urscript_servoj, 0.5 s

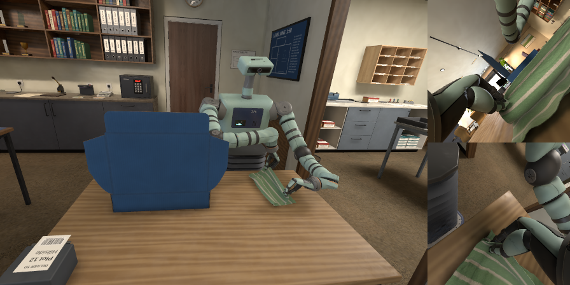R joints 79 18 -71 104 -140 97 156, 341 80 51, 2 -38 -92, -5 92 -38, 0, tips 13 32 105, 19 41 105, 6 37 105. L joints 47 20 -7 60 131 -93 -56, 569 76 49, 5 -70 -71, -4 71 -70, 0, tips 11 -34 105, 18 -41 105, 4 -39 106. Torso joints 210. Base. Camera 1302 -373 566, -93 14 -35, 13 99 5
servoj([1.3827, 0.3223, -1.2322, 1.8188, -2.4375, 1.6953, 2.7237]) # right
rq_move(255) # right
set_thumb([0.013, 0.032, 0.105]) # right
set_index([0.019, 0.041, 0.105]) # right
set_middle([0.006, 0.037, 0.105]) # right
servoj([0.8151, 0.3450, -0.1241, 1.0414, 2.2939, -1.6236, -0.9807]) # left
rq_move(255) # left
set_thumb([0.011, -0.034, 0.105]) # left
set_index([0.018, -0.041, 0.105]) # left
set_middle([0.004, -0.039, 0.106]) # left
set_torso([0.210])
set_base([0.000, 0.000, 0.0000])

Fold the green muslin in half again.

servoj([1.3677, 0.2968, -1.2403, 1.7802, -2.4408, 1.6715, 2.7102]) # right
rq_move(254) # right
set_thumb([0.016, 0.055, 0.096]) # right
set_index([0.016, 0.026, 0.098]) # right
set_middle([0.004, 0.031, 0.101]) # right
servoj([0.8151, 0.3410, -0.1160, 1.0027, 2.3059, -1.6375, -1.0073]) # left
set_thumb([0.015, -0.058, 0.094]) # left
set_index([0.016, -0.027, 0.099]) # left
set_middle([0.004, -0.031, 0.102]) # left
set_base([0.000, 0.000, 0.0001])
